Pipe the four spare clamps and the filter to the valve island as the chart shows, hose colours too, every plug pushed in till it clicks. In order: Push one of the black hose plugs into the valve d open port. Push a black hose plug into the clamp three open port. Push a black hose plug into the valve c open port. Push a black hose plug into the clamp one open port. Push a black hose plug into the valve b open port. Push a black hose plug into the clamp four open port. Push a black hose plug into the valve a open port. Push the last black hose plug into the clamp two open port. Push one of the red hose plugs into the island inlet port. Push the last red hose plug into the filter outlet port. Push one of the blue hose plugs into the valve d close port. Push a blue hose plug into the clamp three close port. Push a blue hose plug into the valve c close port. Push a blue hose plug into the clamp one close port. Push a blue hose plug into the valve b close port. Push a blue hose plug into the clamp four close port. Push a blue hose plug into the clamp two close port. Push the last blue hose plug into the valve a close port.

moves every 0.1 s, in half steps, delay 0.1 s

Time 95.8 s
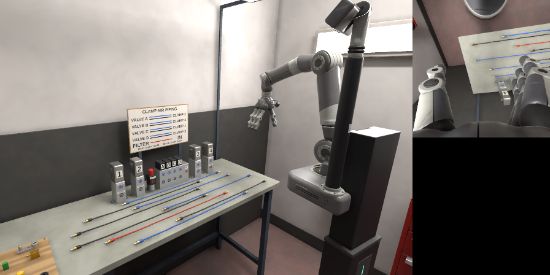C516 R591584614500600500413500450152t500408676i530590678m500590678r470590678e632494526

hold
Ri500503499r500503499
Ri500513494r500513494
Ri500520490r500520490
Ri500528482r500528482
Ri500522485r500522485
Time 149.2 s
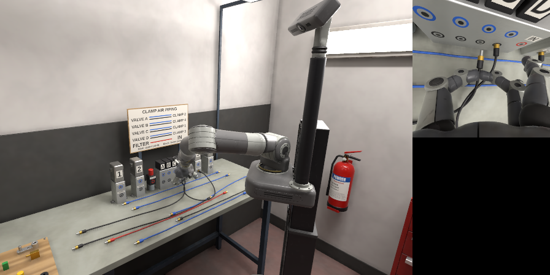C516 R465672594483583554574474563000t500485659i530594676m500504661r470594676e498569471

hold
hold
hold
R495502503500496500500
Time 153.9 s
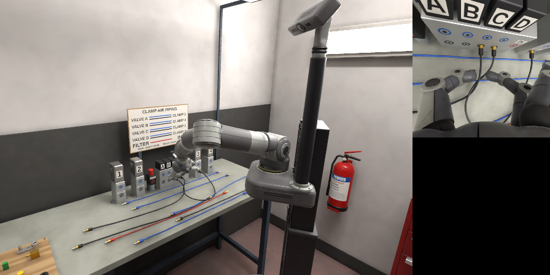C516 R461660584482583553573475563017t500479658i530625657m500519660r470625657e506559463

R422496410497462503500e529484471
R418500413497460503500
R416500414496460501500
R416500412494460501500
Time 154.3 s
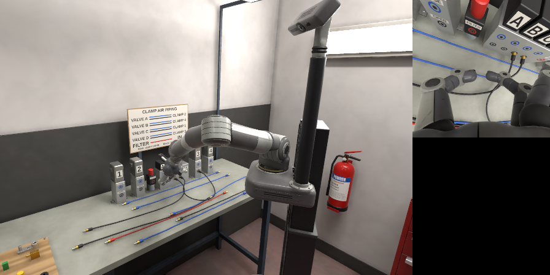C516 R443659564467584544552477582017t500479658i530625657m500519660r470625657e512556458

R416500412495462503500
R418500411497460503500e503500497
R418500411496460501500e498504500
R418500411494460501500e493504506
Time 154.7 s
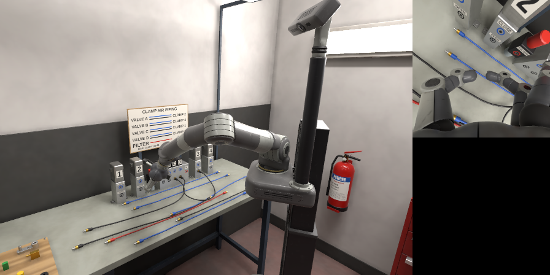C516 R424659544455584530525479595017t500479658i530625657m500519660r470625657e513556457

R418500411494460501500e488502513
R418500411494460501500e485504515
R418500411494460501500
R416502414496460499500
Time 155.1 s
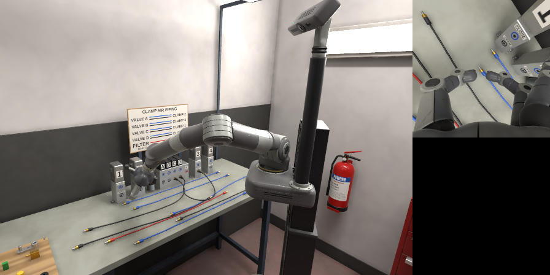C516 R405659523449585512495483598017t500479658i530625657m500519660r470625657e509557460

R415502416496462499500
R415512418494462499500
R416524424494462501500
R427540438496468501500
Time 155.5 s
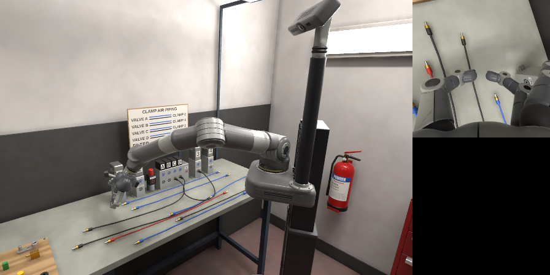C516 R386661503449586495466486593017t500479658i530625657m500519660r470625657e501564468

R444552450496476501500
R462550465496482501500
R475538479496488501500
R488520492
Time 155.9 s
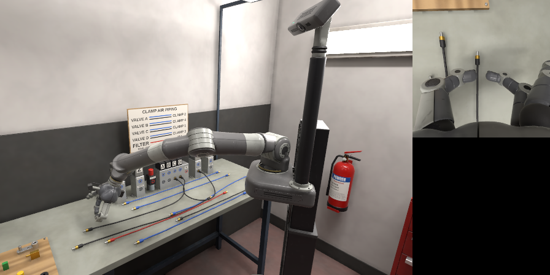C516 R375671493452586484450488586017t500479658i530625657m500519660r470625657e495575475

hold
hold
R500500502
hold
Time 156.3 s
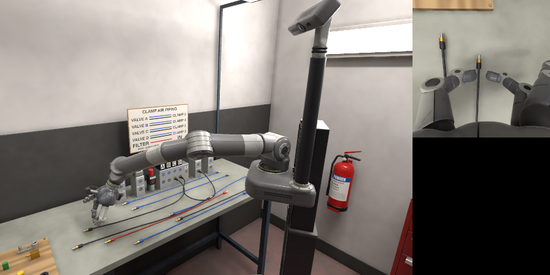C516 R374673492452586483449488585017t500479658i530625657m500519660r470625657e494576476

hold
hold
R498500502
hold
hold
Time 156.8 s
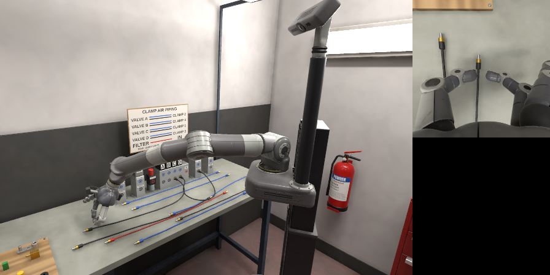C516 R374673493452586483449488585017t500479658i530625657m500519660r470625657e494576476

hold
R500520502500498500500
R500542502
R500548502500498500500
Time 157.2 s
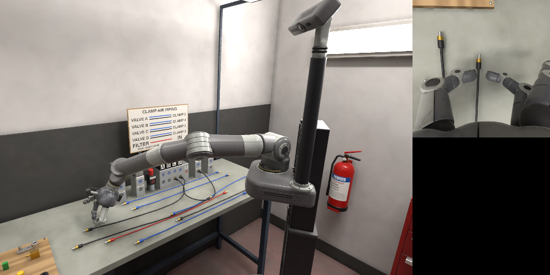C516 R374678493452586483448488585017t500479658i530625657m500519660r470625657e493579477

R500540502
R502530500
R502522500
R500510500
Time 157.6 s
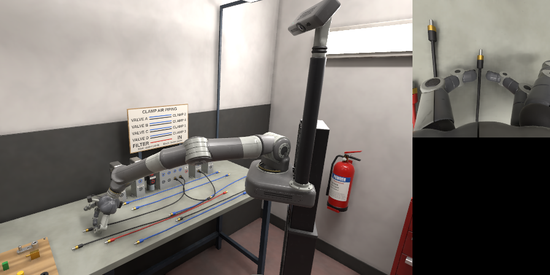C516 R374684493452586482448488584017t500480657i530625657m500519660r470625657e493583478

hold
Rt500503501m500496500
Rt500504501m500495500
hold
Rm500495500
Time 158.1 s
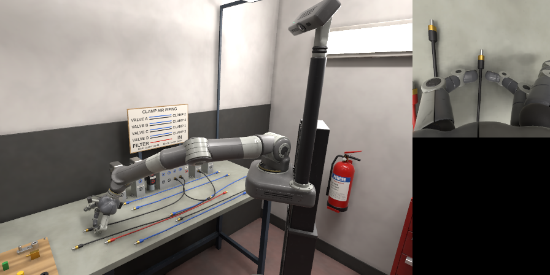C516 R374685492452586482448489584010t500483656i530625657m500516660r470625657e492583478

Rt500502502m500495500
Rt500502502m500495500
Rt500497501m500495500
Rt500496501m500495500
